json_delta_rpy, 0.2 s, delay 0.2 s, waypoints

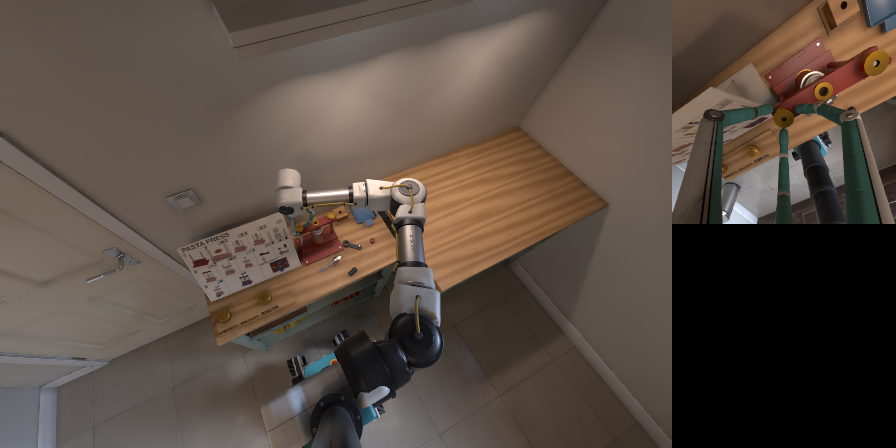R 581 -133 236, 0 0 -100, -89 -45 0, 40, tips 0 -26 200, 23 13 200, -23 13 200. Camera 39 -36 1212, 44 -21 -87, -44 -90 0

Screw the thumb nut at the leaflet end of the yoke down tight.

{"arm": {"position": {"x": 0.4, "y": 0.6, "z": 0.3}, "rotation": {"roll": 0.3, "pitch": -0.1, "yaw": 22.8}, "grip": 0.07, "thumb": {"thumb_x": 0.0, "thumb_y": 14.7, "thumb_z": -3.5}, "index": {"index_x": -16.3, "index_y": -9.3, "index_z": -4.6}, "middle": {"middle_x": 17.0, "middle_y": -9.2, "middle_z": -4.5}}}
